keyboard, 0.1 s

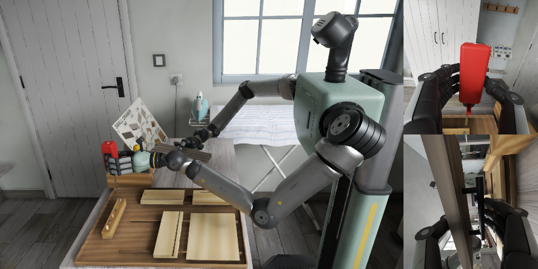R -103 595 1048, -38 0 -93, 0 100 0, 47, tips 0 -33 145, 23 31 146, 0 32 146, -23 33 146. L -335 499 869, -100 1 9, 9 -1 100, 35, tips 0 28 145, 23 -25 146, 0 -25 146, -23 -25 146. Base. Camera 725, -1 42 91, 100 2 0

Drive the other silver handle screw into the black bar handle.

R> x15 L> f1 x15
